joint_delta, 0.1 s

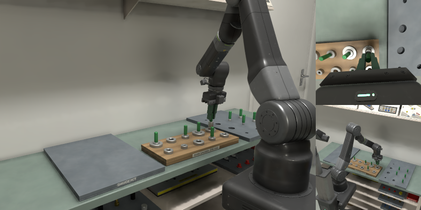R joints 22 37 93 3 42 -19, 491 -240 99, 14 -2 -99, -10 -100 0, 14. Torso joints 501. Base. Camera -213 694 420, 74 -64 -23, -65 -76 0

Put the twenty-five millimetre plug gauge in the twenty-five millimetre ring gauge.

R501502501501497498486 B500500500
